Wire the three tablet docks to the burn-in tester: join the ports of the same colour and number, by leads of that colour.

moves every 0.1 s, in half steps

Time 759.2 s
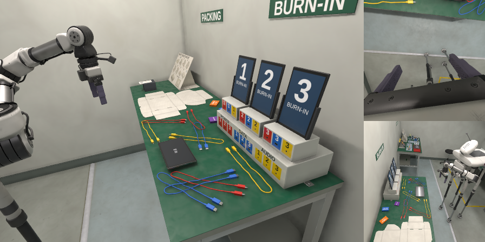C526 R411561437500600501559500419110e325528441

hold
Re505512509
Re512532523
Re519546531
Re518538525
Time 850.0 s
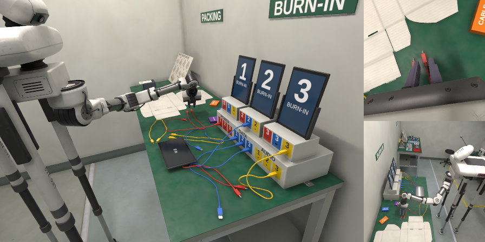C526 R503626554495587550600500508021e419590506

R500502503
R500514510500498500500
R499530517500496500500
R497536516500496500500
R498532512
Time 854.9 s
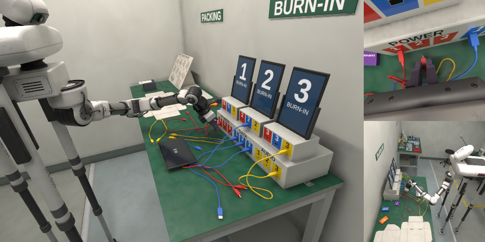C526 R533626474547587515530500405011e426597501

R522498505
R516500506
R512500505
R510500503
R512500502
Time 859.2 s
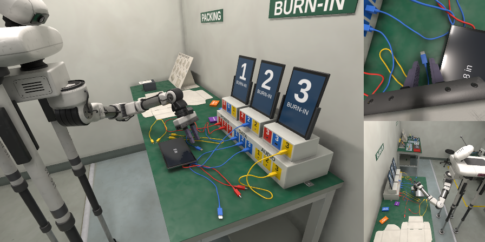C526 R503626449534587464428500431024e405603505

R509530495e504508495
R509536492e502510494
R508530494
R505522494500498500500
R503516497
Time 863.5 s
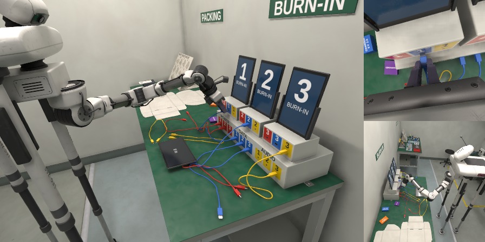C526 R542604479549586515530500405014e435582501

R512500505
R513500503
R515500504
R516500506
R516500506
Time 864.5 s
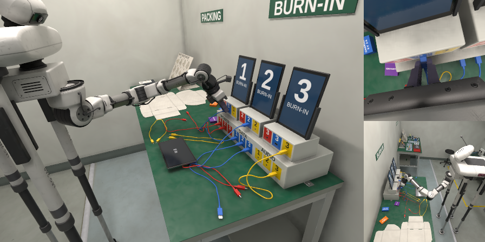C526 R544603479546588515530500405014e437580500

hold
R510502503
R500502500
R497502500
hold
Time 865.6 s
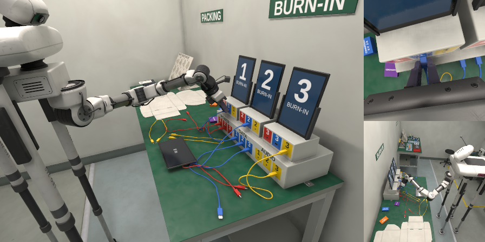C526 R544604479549586515530500405015e436581501

hold
hold
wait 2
R489480494
R477460484500502500500
R469438456500508500500
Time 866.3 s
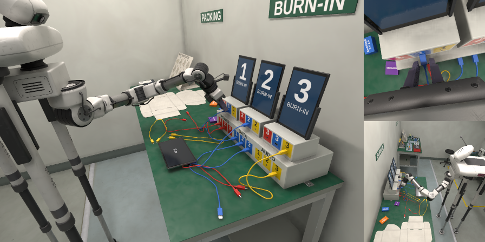C526 R542600477549586515529500404024e435580501

R467432426500516500500e507468501
R473432398500528500500e522462492
R478442381500540500497e531468484
R484452371500550500500e536482478
R488462366499556502500e544484471
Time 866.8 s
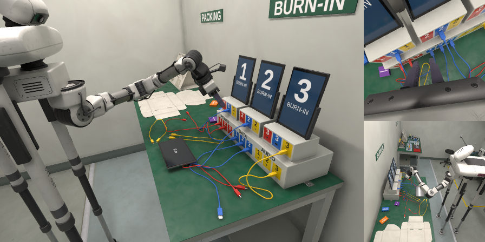C526 R536585455551586504507500400024e440573499

R489474362499558502500e549488465
R493484360500560500500e550498461
R493494360500560500500e551502457
R492510362499560502500e553508451
R495524364499558502500e552518447
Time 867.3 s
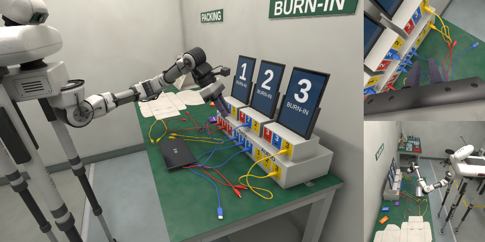C526 R534581415544586475451500413021e454572488

R496538370500558500500e551524441
R495560380500558500500e542534446
R495582395500558500500e532546451
R497602415498554499500e520556460
R496614435498548499500
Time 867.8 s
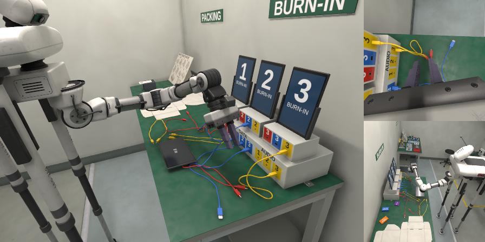C526 R533595388528587459417500445021e464581475

R497620456499536502500
R500616474500524500500
R501596486e489548491
R501568493500504500500e490530497
R500534500500500500500
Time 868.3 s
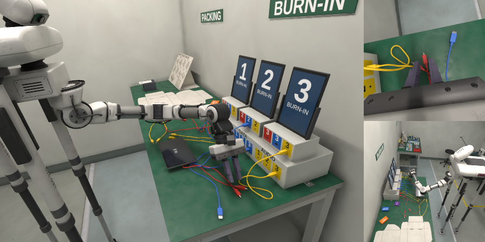C526 R533623379517587453406500466021e463595470

hold
hold
R500500500
R500500500500500500497
R502502491
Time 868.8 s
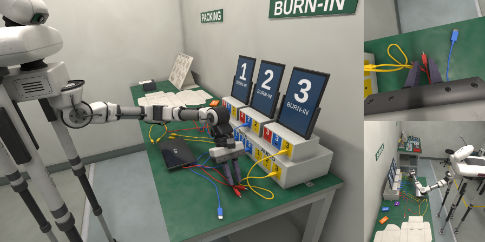C526 R533626379517587453406500466021e462596470

R507506479
R508516471
R508524471500498500500
R506524477
R503518487
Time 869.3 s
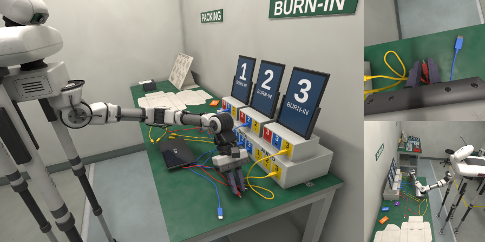C526 R535630373517587453406500466018e465597465

R502514494
R503514497
R501512498
R500510500
R495508512
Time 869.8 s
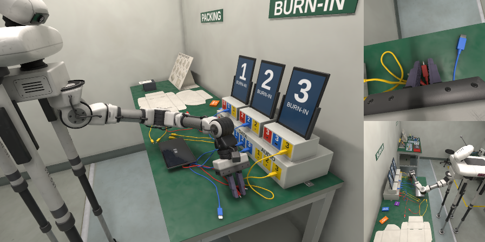C526 R535634372517587453406500466018e465599464

R491506526
R491506526
R494508513e493500512
hold
R500506500
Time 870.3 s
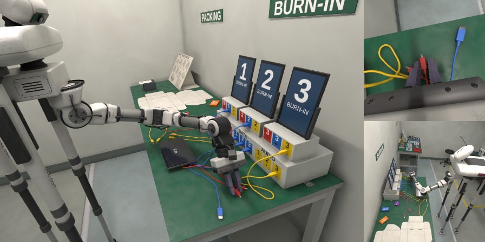C526 R533635376518586453406500466018e462600468

R500506500500500500482
hold
hold
hold
hold
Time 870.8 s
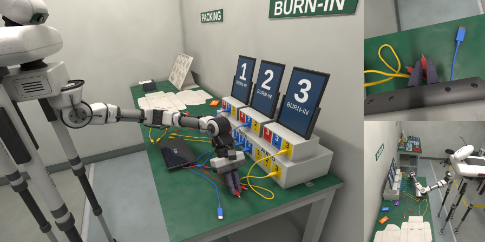C526 R533635376518586453406501466011e462600468

hold
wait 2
R500484500
R499460502
R493428502500494500500
R486410507500490500500e509456515
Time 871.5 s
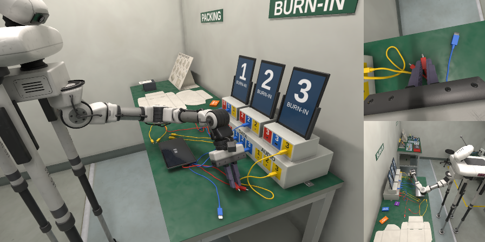C526 R533627376518586453407500464011e463597469

R476402517500480500500e501454527
R466406532499472502500e490460538
R459418549497464500500
R457430565498458499500
R458446579500454500500
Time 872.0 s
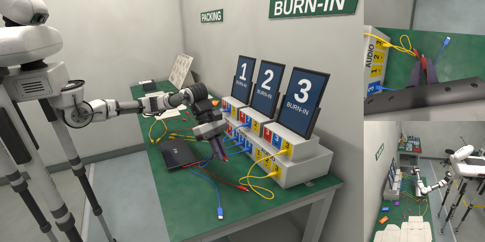C526 R523603388533586460422501437011e459588479

R463456589500452500500
R470468597498452499500e445492558
R476474605498452499500e442492556
R484482608498454499500e440494551
R491490609500454500500e442498546
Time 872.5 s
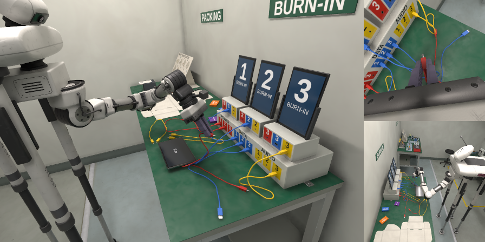C526 R516596414548584476455500411011e444586494

R500496611501452498500e444502540
R507504612501452498500e446504534
R515514611500452497500e450510526
R523526607500452497500e459514518
R531540598501452498500e470518511
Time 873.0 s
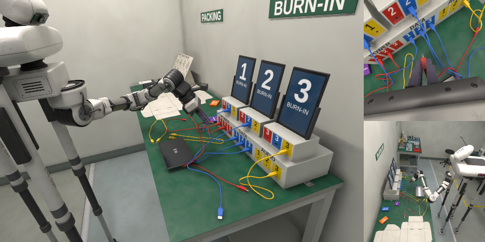C526 R519599443555583498497500400011e431588502

R536554589501454498500e479524503
R538568573501460498500e488530495
R540580559501466498500e494536492
R538590542501474498500e497540487
R534590528501484498500e496540486
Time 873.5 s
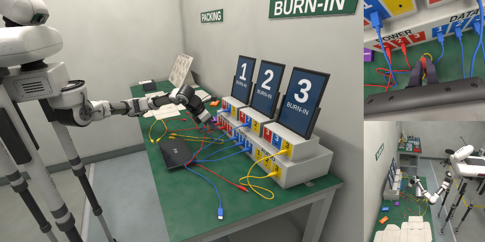C526 R529619459554583516528500404011e428596501

R524576515500492500500e495534488
R515556507e495526491
R507530504e497516495
Re498506499
R500500500
hold
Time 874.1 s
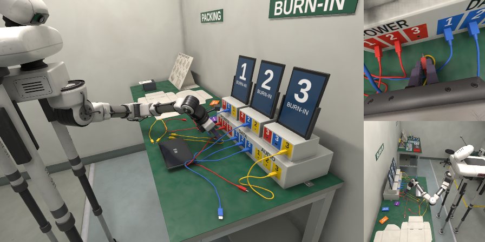C526 R532629460553583517530500404011e427602498

R503498500
R513490503500500497500
R523482506
R528486510
R529494508
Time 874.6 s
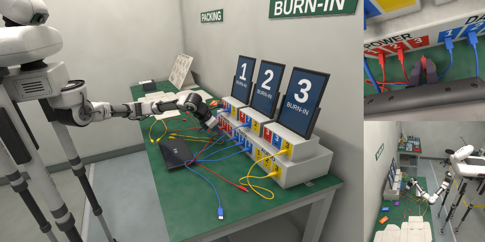C526 R535626461554582517529500404011e430600498

R525500507
R522500505
R516500506
R513500506e507490501
R512500505
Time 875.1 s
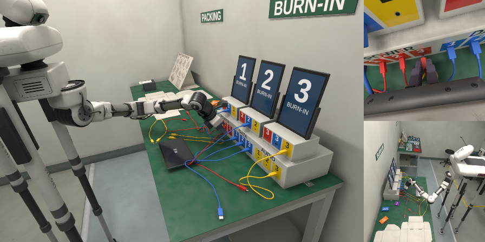C526 R541626463554582517530500404011e433599497

R510500503
R513500503
R515500504
R517500504
R519500505
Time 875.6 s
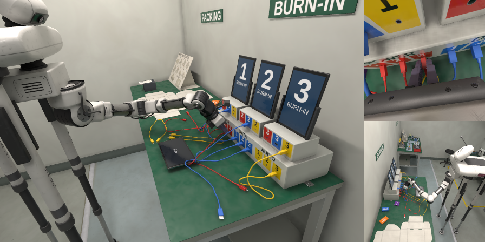C526 R543626464553583517530500405011e435598496

R519500505
R521500507
hold
hold
R509500502
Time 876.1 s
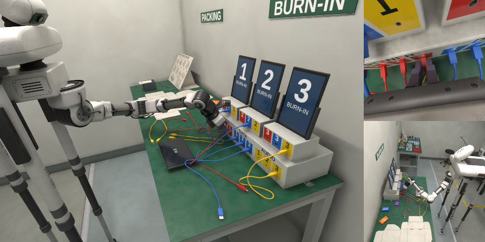C526 R543626464552584516530500405011e435598496

R500500500
R497500497
hold
hold
R498498499500500500510
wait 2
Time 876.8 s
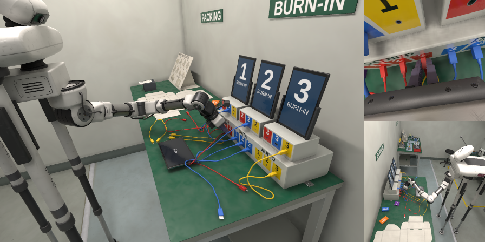C526 R543626464554582517530500405011e434599496

hold
hold
hold
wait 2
R496478499
R488452498500502500500e500476510
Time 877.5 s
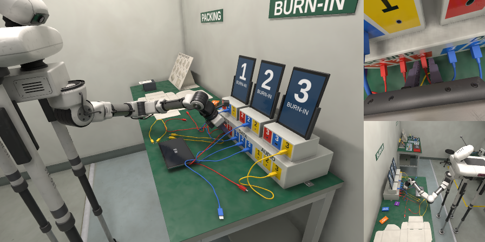C526 R542625464554582517530500405021e434598496

R477420497500508500500e495460519
R464400496500514500500e488452524
R450388495499528502500e476450529
R434390498500540503500e459456534
R417402504500552503500e438468537
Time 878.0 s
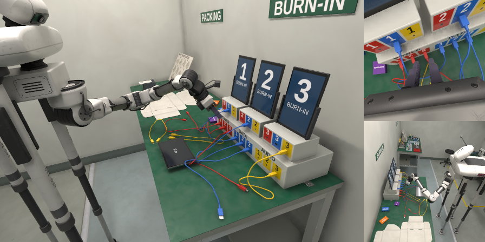C526 R532600463556583507512500401021e429587503

R401420507499556504500
R386446510499558504500
R376472515500560503500
R371500521500560503500e392542515
R370522523500560503500e391552504
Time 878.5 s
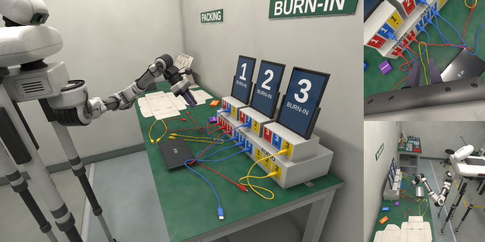C526 R502588466550584480462501408021e406590510

R373540522499560504500e398560492
R376552522502560504500e402558484
R380562523502560504500e392538484
R383570523502560504500e385518483
R386576523500556503500e383504479
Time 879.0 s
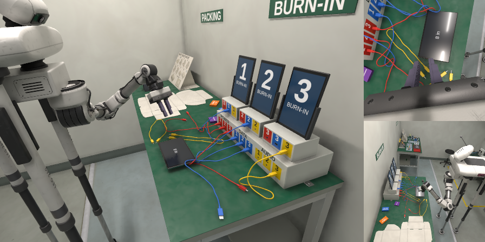C526 R471601471532586459420501440021e378601506

R391582519500548503500e384496475
R401584517502536501500e389488468
R415582513502524501500e404502460
R439570505502512501500e435520460
R466554498e466526469
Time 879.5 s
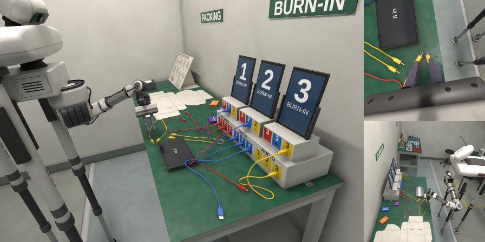C526 R448620475518586453407500464021e352603497

R486530499
hold
R500500500
hold
R501502498
R502514494500498500500
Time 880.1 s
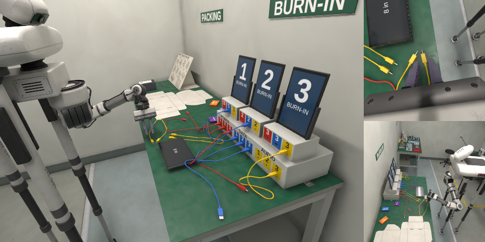C526 R446626474518587453406500465021e350605495

R503530487500496500500
R503534487500496500500
R503530490
R502524494
R503518497
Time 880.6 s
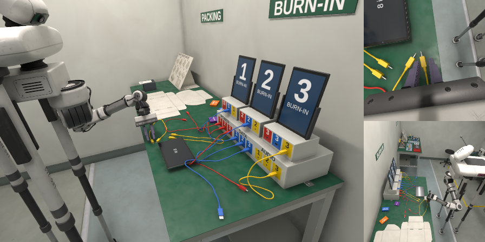C526 R446633471519587453407500463021e350609492

R501512498
R500508500
hold
hold
R500504500500500500479
hold
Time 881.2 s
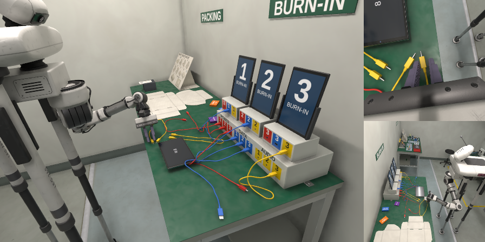C526 R446635471519586453407500463021e349610491

hold
hold
hold
hold
R503482500
R507458495
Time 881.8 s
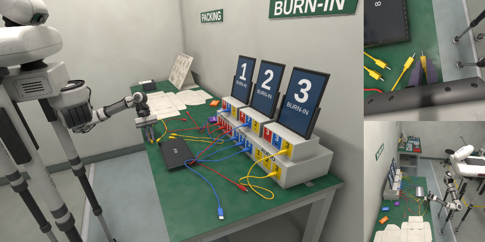C526 R447634471519586453407500463011e350610492

R517428486500496500500e526464534
R530410476500490500500e541454544
R548400464500482500500e556448551
R562402453499474502500e569444554
R574410442499464502500e578438553
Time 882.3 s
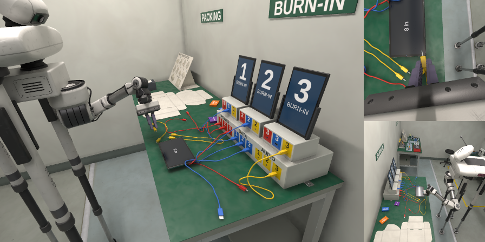C526 R456611464524587457412500452011e361598503

R582422435498456499500e587436545
R588434430498452499500e599430540
R592444428498452499500e613424533
R595458425500452500500e625420525
R599470423501452498500e636418511
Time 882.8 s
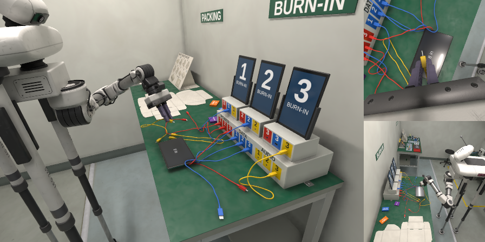C526 R479595447539587469438499421011e389578513

R602484423501452498500e642426497
R602496423498452499500e648432477
R603508424498450499500e647440463
R604520427501450498500
R601532430501452498500
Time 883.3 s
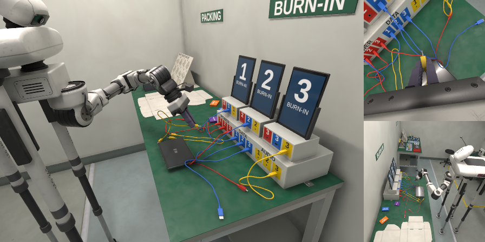C526 R505595427548587488477500403011e426561507

R600540435501452498500
R598552441501452498500
R597560445501454498500
R595570451501458498500e595522412
R591580456500466500500e580530415
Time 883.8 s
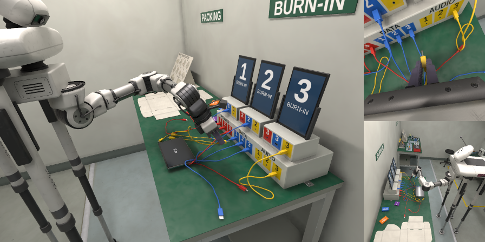C526 R530608412549587508517500401011e457561485

R583586465500476500500e561538429
R573586477501484498500
R556572492501492498500
R537554499
R519530502
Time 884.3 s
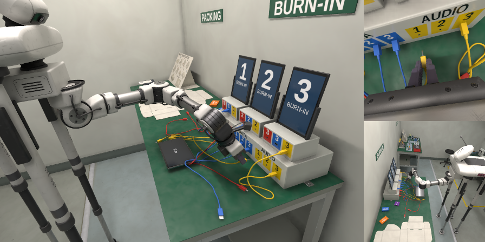C526 R547626406548587515529500404011e467571471

hold
hold
hold
R512494505e504488495
R525490507
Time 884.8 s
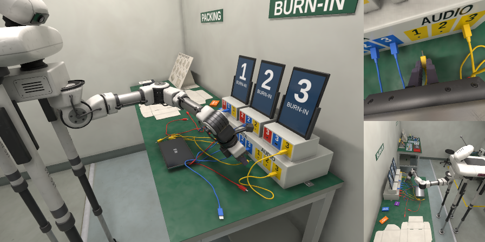C526 R549627407548586515529500404011e468571471

R529490508501500498500
R528496507
R522500505
R515500504498500499500
R512500505
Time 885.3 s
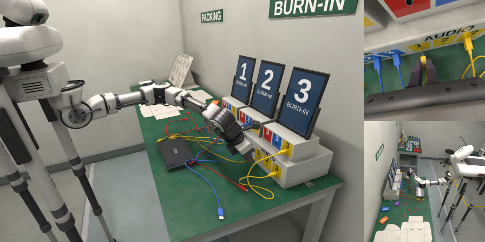C526 R555626409549586515529500404011e469570469

R512500505
R513500503
R513500503
R515500504
R517500504
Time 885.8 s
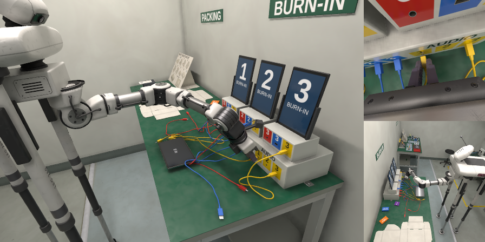C526 R558626410548586515529500404011e469571468

R517500504
R519500505
R521500507
R522500508
R523500506
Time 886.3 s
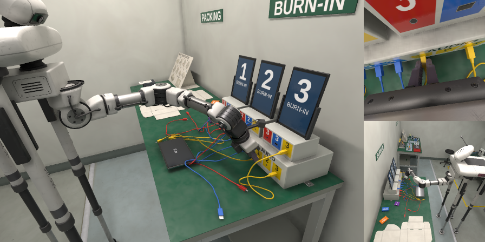C526 R559626410547587515530500404011e470571467

hold
hold
R510500503e497492503
R500500500
R497500500
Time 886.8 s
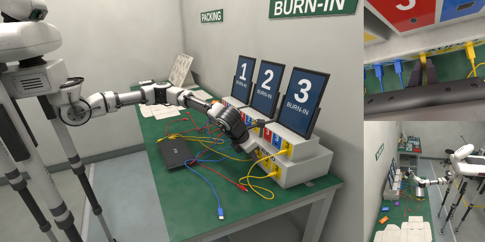C526 R559626410548586515530500404011e470570467

R497500500
hold
R498500499
R498500499502500501510
hold
hold
